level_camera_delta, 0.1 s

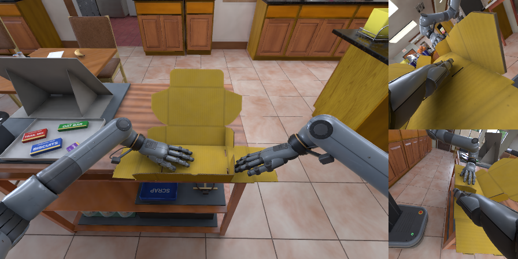R 231 510 281, -3 93 -36, -94 10 33, 29, tips 58 103 74, 34 144 95, 6 152 103, -22 144 97. L -106 588 383, 30 95 -5, -95 30 12, 29, tips 58 -103 74, 33 -143 96, 6 -154 100, -22 -145 96. Base. Head 0 45. Camera 1398, 0 71 71, 100 0 0

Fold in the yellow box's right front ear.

R466490498482512495501i500500501m500501498r500500500 L498508498500500505485i500501502m500513512r500499500 B500500500
